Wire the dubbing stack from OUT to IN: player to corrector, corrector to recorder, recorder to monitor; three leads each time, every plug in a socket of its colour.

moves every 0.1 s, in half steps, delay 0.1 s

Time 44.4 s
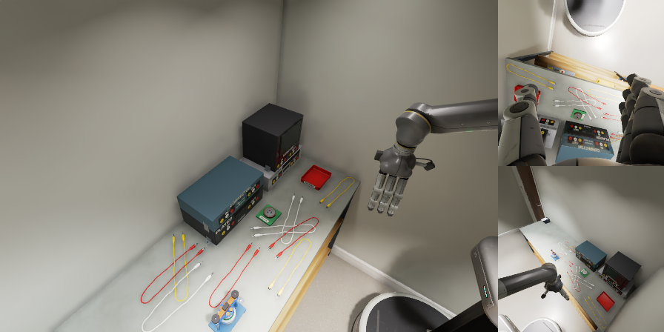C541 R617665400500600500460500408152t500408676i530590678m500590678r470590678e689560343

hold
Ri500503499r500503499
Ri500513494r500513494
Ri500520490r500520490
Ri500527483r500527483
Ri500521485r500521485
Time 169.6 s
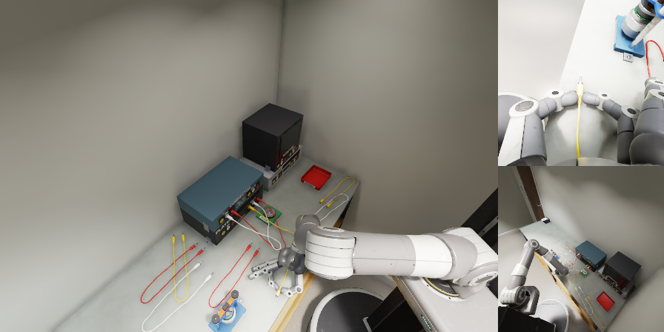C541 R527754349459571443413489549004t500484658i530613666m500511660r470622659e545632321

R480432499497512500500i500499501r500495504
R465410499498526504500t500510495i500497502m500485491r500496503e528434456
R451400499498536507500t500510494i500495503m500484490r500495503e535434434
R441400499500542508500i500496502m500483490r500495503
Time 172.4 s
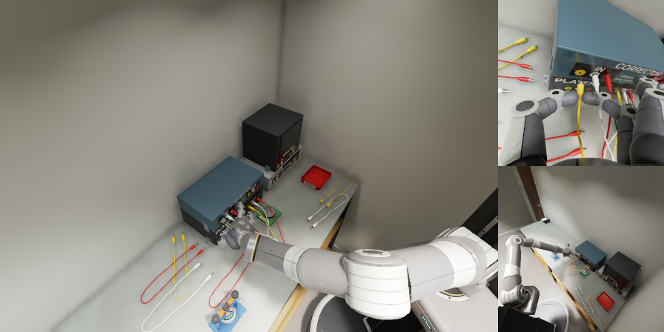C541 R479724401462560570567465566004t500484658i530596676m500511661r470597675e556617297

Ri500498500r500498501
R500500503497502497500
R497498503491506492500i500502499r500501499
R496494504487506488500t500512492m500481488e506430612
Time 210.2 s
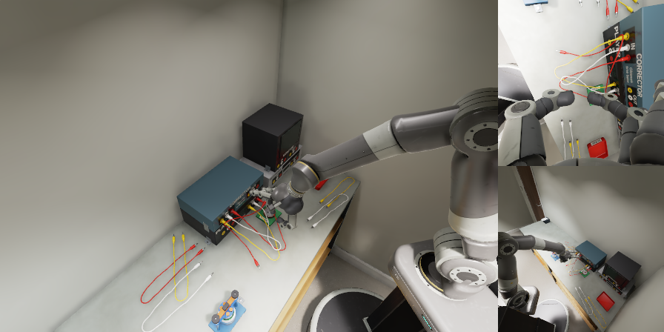C541 R523697391471596507437475573020t500477658i530624657m500521660r470618663e606565348

R479538470496444493500
R477542475498444494500
R477546475498444494500
R477550477499444493500
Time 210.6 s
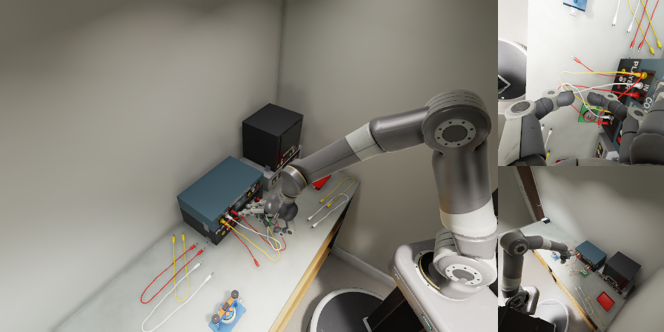C541 R519705385476597496413480545020t500477658i530624657m500521660r470619662e600568355

R476554479500444492500
R476558479500444492500
R476562479500444494500
R477570480502444496500
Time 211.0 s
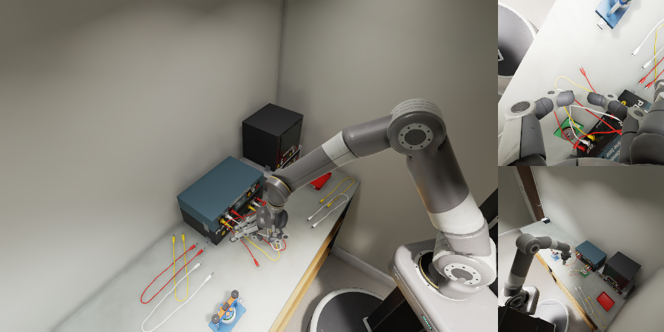C541 R513719379487598486401487498020t500477658i530624657m500521660r470619662e587580366

R477578483503444495500
R478582487503450495500
R481580490503460497500
R487566498501472501500
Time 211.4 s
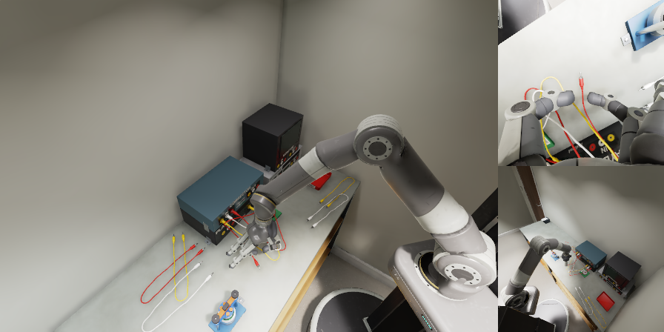C541 R508737377497599485408491461020t500477658i530624657m500521660r470619662e574594372

R493548501501484501500
R497528503501494501500
hold
R501500501
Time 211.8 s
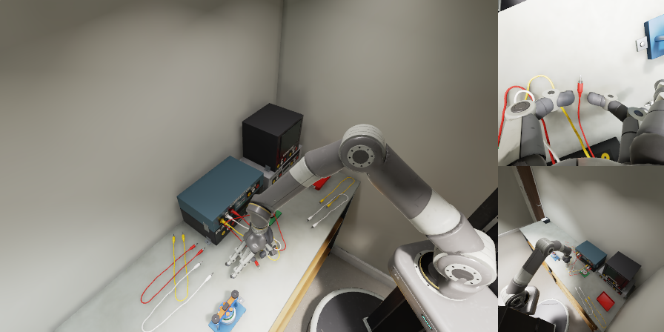C541 R507744377497599485412490454020t500477658i530624657m500521660r470619662e571600374

R501498501500500500500
hold
hold
R499514499
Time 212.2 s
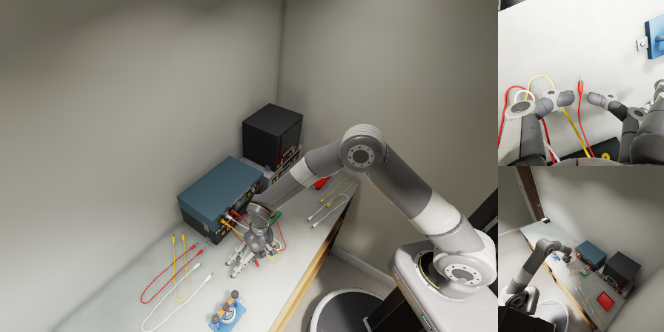C541 R507744377497599485412490454020t500477658i530624657m500521660r470619662e571600374

R496538496
R495550497
R493544501
R494528502
